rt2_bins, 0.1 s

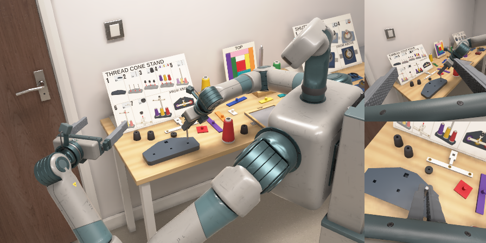R 639 -126 107, 62 -12 -78, -19 -98 0, 7. L 556 340 395, 36 -93 -9, -93 -37 3, 128. Base. Camera -315 947 1019, 57 -63 -52, -76 -64 -6

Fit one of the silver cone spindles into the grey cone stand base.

0 128 128 124 128 127 128 255 128 128 128 128 128 128 0 128 128 128
